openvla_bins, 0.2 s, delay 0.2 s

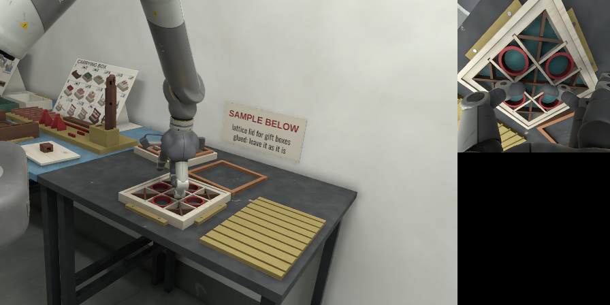R -144 102 961, -13 93 35, -29 -37 88, 30, tips 0 -27 158, 30 124 158, 0 26 160, -30 125 157. Camera 447, 11 -94 -31

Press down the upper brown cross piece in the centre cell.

121 131 117 131 88 113 51 128 128 128 128 128 128 128 128 128 128 128 128
